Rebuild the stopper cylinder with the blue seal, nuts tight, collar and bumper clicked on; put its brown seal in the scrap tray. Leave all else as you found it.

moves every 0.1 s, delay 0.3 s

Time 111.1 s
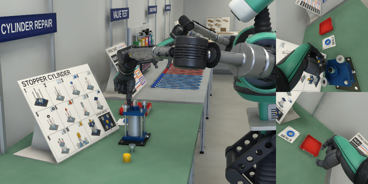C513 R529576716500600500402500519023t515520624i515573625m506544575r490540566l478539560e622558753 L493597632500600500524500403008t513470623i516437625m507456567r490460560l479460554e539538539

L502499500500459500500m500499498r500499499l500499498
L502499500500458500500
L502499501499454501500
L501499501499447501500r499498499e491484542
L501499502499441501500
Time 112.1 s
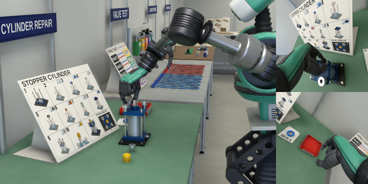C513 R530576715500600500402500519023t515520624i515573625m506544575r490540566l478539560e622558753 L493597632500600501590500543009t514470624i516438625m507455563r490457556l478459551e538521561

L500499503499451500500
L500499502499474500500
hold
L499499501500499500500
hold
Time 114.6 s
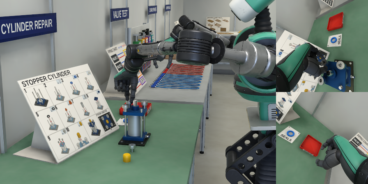C513 R530576716500600500402500519023t515520624i515573625m506544575r490540566l478539560e622558753 L493595632499600499534500406016t515475624i516432626m506456571r490459564l478460558e541535537

L501500501500558499500
L501501501500560499500e484508561
L501503502499560499500
L501503502499560500500
L501504501498560500500e504497573
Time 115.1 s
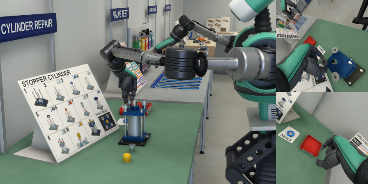C513 R529576716500600500402500519023t515520624i515573625m506544575r490540566l478539560e622558753 L493595632499600500442500419016t515475624i516432626m506456574r490459566l479461560e534547552

L502502500498543500500e505495552
L501499500498519500500
hold
hold
hold
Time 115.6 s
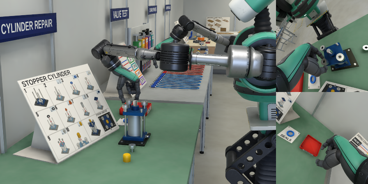C513 R529576716500600500402500519023t515520624i515573625m506544575r490540566l478539560e622558753 L493596633500600501400500498016t515475624i516432626m506456574r490459566l479461560e532547584

hold
L501500501t500497500i499505499
L501500500500498500500t500496500i499506499
L500500500500493500500i500506500
L500500499500485500500t500501500i500504500
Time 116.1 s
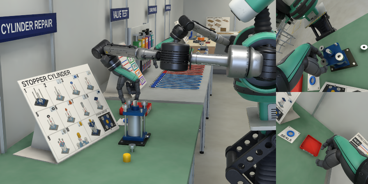C513 R529576716500600500402500519023t515520624i515573625m506544575r490540566l478539560e622558753 L493596633500600500400500499016t515475624i516432626m506456574r490459566l479461560e532547586

L500500499500467500500t501497499i501503499e495500462
L499500499500450500500t501490498i501509497m500500498r500500498l500500498
L499499498501441500500t502483496i502515495m500500497r500500497e501499431
L500499497502439500500t503484496i502515495l501500497
L500499497502439500500t504484496i503516495m500500497r500500497e514492435
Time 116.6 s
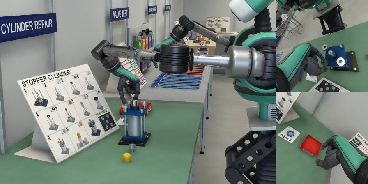C513 R529576716500600500402500519023t515520624i515573625m506544575r490540566l478539560e622558753 L493597633499600499407499464011t514473624i515437625m506456574r490459566l479461560e531548578

L500499498501440500500m500500497r500500497l501499497
L501499498501445500500i503517494m500500497e518481458
L502499499501452501500m500500497r500500497l500500498e516474472
L502500499501456501500m500500497l500500498
L501500499501458500500
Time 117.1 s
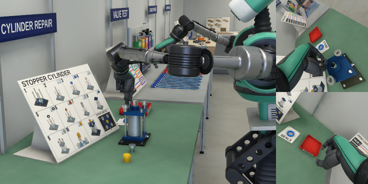C513 R529576716500600500402500519023t515520624i515573625m506544575r490540566l478539560e622558753 L493597633500600499490499401009t513470624i516437625m506456569r490459561l479460555e536545545

L501499499501460500500m500500497r500499497l500499498e507472502
L502499499500460501500e506468509
L502500500500459501500
L501500500500458501500t505485495m500499498r500499499l500499499e498479523
L501500500500454500500
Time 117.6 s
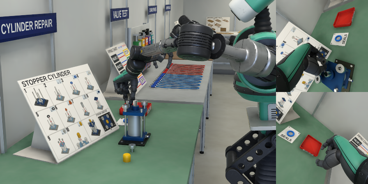C513 R529576716500600500402500519023t515520624i515573625m506544575r490540566l478539560e622558753 L493597632501600500564500423009t514470624i516437625m506456565r490459558l479460552e542531538

L501500501499446500500e492484542
L501500502499441500500
L501499502499440501500e491495557
L501499502499439501500
L501500503499439500500e494509556
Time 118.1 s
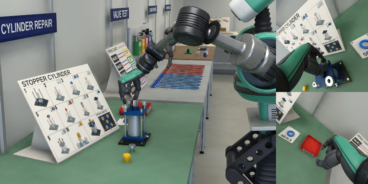C513 R529576715500600500402500519023t515520624i515573625m506544575r490540566l478539560e622558753 L493597632501600501600499500009t515470624i516437625m506455563r490458556l478458551e541520551

L500500503499439500500
L500499503499440500500e497520547
L500499503499451500500
L500500502499474500500
L500500501500492500500
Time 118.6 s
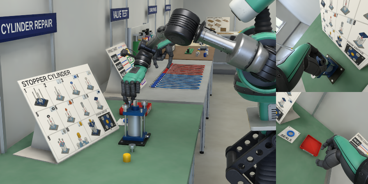C513 R530575715500600500402500519023t515520624i515573625m506544575r490540566l478539560e622558753 L494597632500600501544499590009t514470624i516437625m506455563r490458556l478458551e537523578

Lt506485496i502516495r500499499
hold
L499499501500503500500t503492498i501509497
L498499501500509500500t499499500i501501500r500501500
L498498501500522500500t498501500i501500500
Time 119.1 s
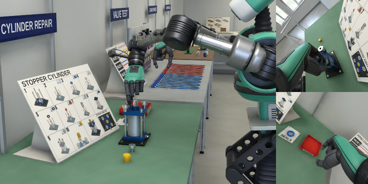C513 R530576715500600500402500519023t515520624i515573625m506544575r490540566l478539560e622558753 L494597632500600500511500599009t515470624i515437625m506455562r490457556l478458551e536528587

L498496500500541500500t499502500i501500500e503481476
L498495499500555500500t500502500i501500500e505476464
L499495499499560500500t500502500i500499500e506480455
L500496499500560501500t500502499i500499499e506489449
L500499498500560500500e507497444
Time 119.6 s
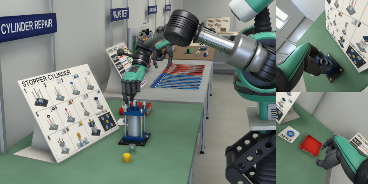C513 R529576716500600500402500519023t515520624i515573625m506544575r490540566l478539560e622558753 L493596633500600500553500585012t515472624i516434626m506455562r490458556l478458551e536524581

L500500498500561500500t500501500i500499500m500501504r500502502l500501503
L499500499500561500500t500501501m500502507r500501506e509511447
L499500499500556500500i499499500m500501508r500501505l501502506
L500499499501548500500i499499500m500500506
L500499500501543500500m500500502r500500502l500500503e504516477
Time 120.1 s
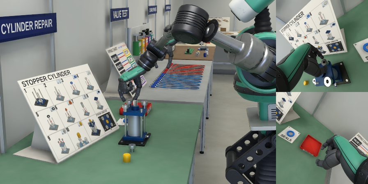C513 R529576716500600500402500519023t515520624i515573625m506544575r490540566l478539560e622558753 L493595632500600499599499489015t515474623i516432625m506456565r490459557l478459553e540519554

L499500500501540500500m500500502r500500502l500500502
L498500500501539500500m500500502l500500502e496529488
Re500500500 L498500500501539499500r500500502e491541494
L499500500500540499500m500500502r500500502e489544502
L500501499500545499500r500500502
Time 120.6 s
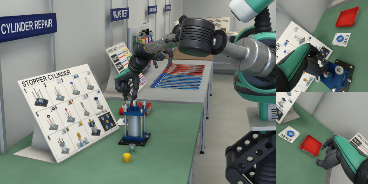C513 R529576716500600500402500519023t515520624i515573625m506544575r490540566l478539560e622558753 L494595633499600499557500418016t515475624i515431625m507457572r490460563l478460558e543527539

L500500500500549499500
L500500501500554499500e484514539
L501500502500559500500
L501501502500561500500
L501503501499561499500e491501571
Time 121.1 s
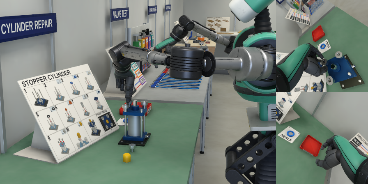C513 R529576715500600500402500519023t515520624i515573625m506544575r490540566l478539560e622558753 L493595632499600500478500402016t515475624i515431625m507457574r490460565l479461559e537546542

L501504501498560500500
L501503501498558501500e504494570
L502502501498538500500
L501499500498515500500
hold
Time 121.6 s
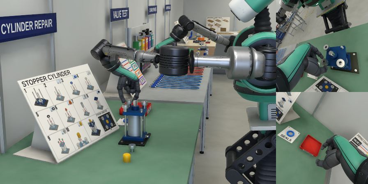C513 R529576716500600500402500519023t515520624i515573625m506544575r490540566l478539560e622558753 L493596633500600502403500476016t515475624i515431625m507457574r490460566l479461559e531548574

hold
hold
hold
L500499501
hold
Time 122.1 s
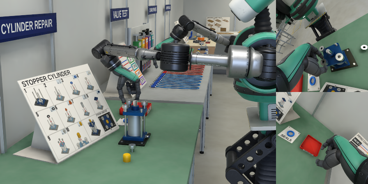C513 R529576715500600500402500519023t515520624i515573625m506544575r490540566l478539560e622558753 L493596633500600500400500499016t515475624i515431625m507457574r490460566l479461559e532548586

L500499500
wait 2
L500500500500499500500t500498500i500502500
L500500500500498500500t500495500i500505500
L500500500500493500500
L500500500500485500500t500496500i500505500
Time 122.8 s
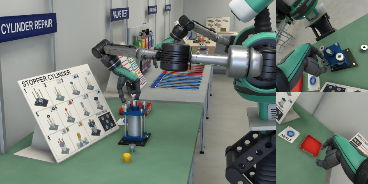C513 R529576716500600500402500519023t515520624i515573625m506544575r490540566l478539560e622558753 L493596633500600500400500499016t515475624i515431625m507457574r490460566l479461559e532547587

L500500499500467500500t500499500e496499460
L500500499501450501500t501493498i501506498m500500499
L500499497501442500500t502487496i502512496m500500497r500500497l500500498e502498428
L500499497501440500500t503482495i502515495l501500497
L501499498501439500500t504484495m500500497e515492435
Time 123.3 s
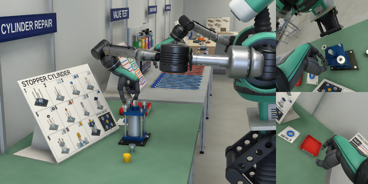C513 R529576716500600500402500519023t515520624i515573625m506544575r490540566l478539560e622558753 L493596633499600499404499473011t514472625i515436626m507457574r490460566l479461559e531548578

L501498498502440500500t505484495i503516495m500500497r500500497l501499498
L502498499502445500500m500500497l500500498e518480458
L502499499502451500500m500500497r500500497l500500498
Re500501500 L502499499501456501500t506484496m500500497r500500497l500500498e514471484
L503499500501459501500
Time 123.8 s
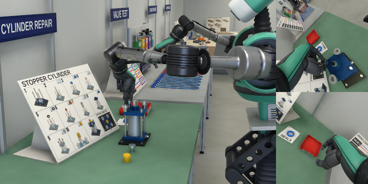C513 R529576716500600500402500519023t515520624i515573625m506544575r490540566l478539560e622558753 L493597633500600498480498402008t513469624i515437625m507457570r491460562l479460556e536544545

L503499500500460500500m500500497r499499497l500499498
L502499500500460500500e503482505
L502499501500457501500
L502499501500455501500t506485495m500499498r500499499l500499498
L502499502500450501500
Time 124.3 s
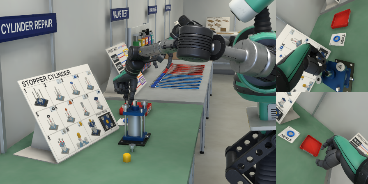C513 R529576715500600500402500519023t515520624i515573625m506544575r490540566l478539560e622558753 L493596632500600500558500418008t513469624i516436625m507456566r490460558l479460553e542531538

L501499503499444500500
L501499503499441500500t506485495r500498499e488491554
L501499503499440501500
L501499504499439501500e493500557
L500499504499439500500e495507556
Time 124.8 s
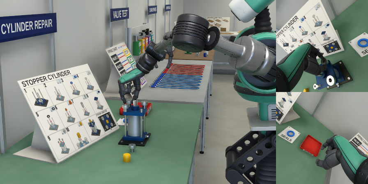C513 R529575715500600500402500519023t515520624i515573625m506544575r490540566l478539560e622558753 L493596632501600501600499493008t514470624i516437625m507455563r490458556l478458551e539525550

L500499504499439500500e497514550
L500499504499440500500e498520546
L500499503499455500500e500516531
L499499502499479500500
hold
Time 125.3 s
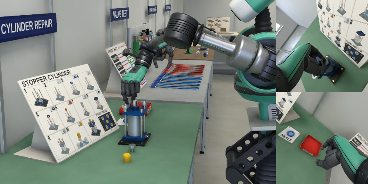C513 R530575715500600500402500519023t515520624i515573625m506544575r490540566l478539560e622558753 L494596632500600501550499587008t514470624i516437625m507455563r490457556l478458551e535527577

hold
L498499501500501501500t506486496i502516495
L498499501500506501500t502493498i500508498
L498498501500515500500t499500500i501500500
L497496501500532500500t500501500i501499500
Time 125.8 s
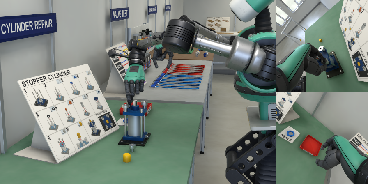C513 R530575716500600500402500519023t515520624i515573625m506544575r490540566l478539560e622558753 L494596633500600500511500599008t515469624i516436625m507455563r490457556l478458551e535531586

L497495500500547500500t500502500i501499500e502482468
L499495499500554500500t500502500i500500499e504481459
L500496499500555500500t500503500i500498500e505486455
L500498499500555500500i500498500e506493451
L499499498500556500500m500500501r500501501l500500501
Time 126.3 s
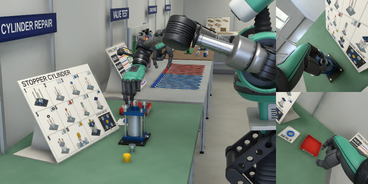C513 R529576716500600500402500519023t515520624i515573625m506544575r490540566l478539560e622558753 L493595633500600500553500585011t515471624i516433626m507455563r490457556l478458551e535526577

L499500498500556500500t500501500m500501506r500502504l500502504e509505449
L500499499500555500500l501503504
L500499500500552500500t500501501i499500500m499500506r500502506l500501504
L500500500501549500500m499500506l500500502e508514469
L499500499501546500500m500500502l500500502
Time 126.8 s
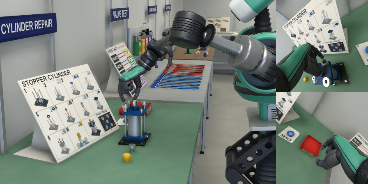C513 R529576716500600500402500519023t515520624i515573625m506544575r490540566l478539560e622558753 L493595632500600499600500499015t515474624i516431626m507456565r490458557l478459552e539524552

L499500499501543500500m500500502r500500502
L499500500501541499500t500501500m500500502r500500502l501500502
L499500500500542499500r500500502
L499500500500544499500r500500502l500500502
L499501501500547499500l500500502
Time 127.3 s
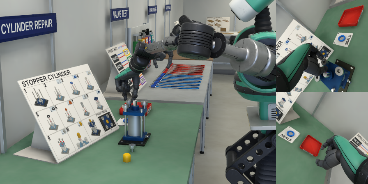C513 R529576716500600500402500519023t515520624i515573625m506544575r490540566l478539560e622558753 L494594632499600499561500421016t515475625i515431626m506457572r490460563l478461556e542531537

L500500501500551499500
L501501501500554499500
L501502501500556499500e485510550
L501504501500556499500
L500504501499556499500
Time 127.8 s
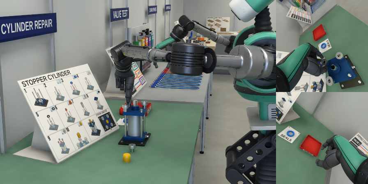C513 R529576716500600500402500519023t515520624i515573625m506544575r490540566l478539560e622558753 L493594633499600499482499402017t514476625i515431626m506457574r490460566l478461559e536544544

L501503501499543499500
L502501501499521500500
hold
L500499498499501500500
hold
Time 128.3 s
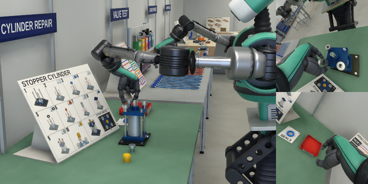C513 R529576716500600500402500519023t515520624i515573625m506544575r490540566l478539560e622558753 L493596633500600501409501459017t514476625i515431626m506457574r490460566l478460559e531549572

hold
hold
L500500500500499500500t500493500i500506500e500496500
L500500500500497501500
L500500499500493501500i501507500
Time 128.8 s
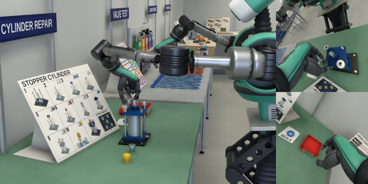C513 R529576716500600500402500519023t515520624i515573625m506544575r490540566l478539560e622558753 L493596633500600500407500464017t514476625i515431626m506457574r490460566l478460559e531549574

L501500500500486500500t501496499i501503499
L500500500500469500500t502490497i501509497m500500499r500500498l500500499
L500500499500453500500t503483495i502514495m500500497r500500497l501500497e505498446
L500499498501446500500t503481494i502515495
L501499498501445500500t503481494i502516494m500500497r500500497
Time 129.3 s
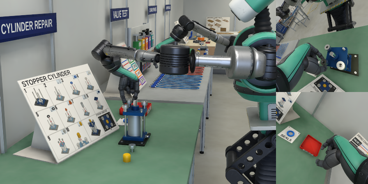C513 R529576716500600500402500519023t515520624i515573625m506544575r490540566l478539560e622558753 L493596633499600500412499453011t514472625i516436626m506457574r490460566l478460559e531548571

L501499498501445500500t504482494m500500497r500500497l500500498e516487454
L501499499501447500500t505482495m500500497l500500498
L501499499502452501500m500500497r500500497l500500498e515471476
L501499500501457501500t505483495i503517495m500500497l500499498
L501499500501460500500m500500497r500499497l500499498
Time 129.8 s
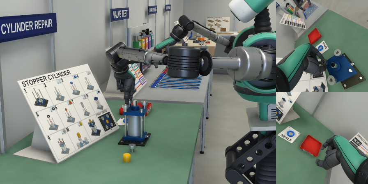C513 R529576716500600500402500519023t515520624i515573625m506544575r490540566l478539560e622558753 L493596633500600498486498401008t513470624i515437625m506456570r490460562l479460556e536545544

L501499500501460500500e507470504
L501500500500460501500m500500497l500499498
L501500500499458501500m500499498r499499499
L501500500499453500500e496480527
L501500501500449500500
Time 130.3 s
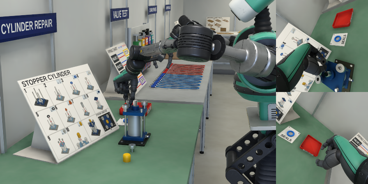C513 R529576715500600500402500519023t515520624i515573625m506544575r490540566l478539560e622558753 L493596632501600500562500421008t513470624i516437625m507456565r490459558l479459553e542530538

L501500501500446501500t505483495m500499499r500499499e492485545
L500500502499444501500
L500500502499444501500
L501500502499444500500e494502553
L501500502499444500500
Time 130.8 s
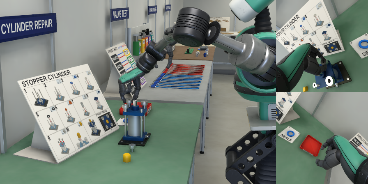C513 R529576715500600500402500519023t515520624i515573625m506544575r490540566l478539560e622558753 L493596632501600501600499497009t514470624i516437626m507455563r490458557l478459552e540520553

L501500502499445500500
L501500502499445500500e497519542
L501500502500451499500
L500497502500471499500
L500496501
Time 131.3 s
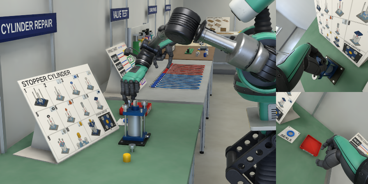C513 R530576716500600500402500519023t515520624i515573625m506544575r490540566l478539560e622558753 L494596632499600501562500578009t514470624i516437626m507455562r490458556l478459551e537523578

hold
L500497501
hold
hold
L500487500t500485495r500499499
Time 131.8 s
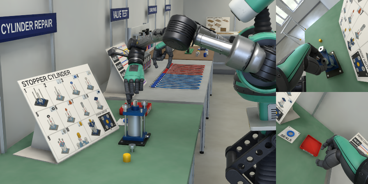C513 R529576715500600500402500519023t515520624i515573625m506544575r490540566l478539560e622558753 L494595633500600500511500599009t516470624i516436626m507455562r490458556l478459551e536528586

L501476496500502500500t500486496i502516495
L506478484500514500500t500487496i502515495e504478474
L512487470499527500500t500488497i502514496e506473453
L516494459500536500500e509476436
L518499454500539500500t499489497i502513496e513484427
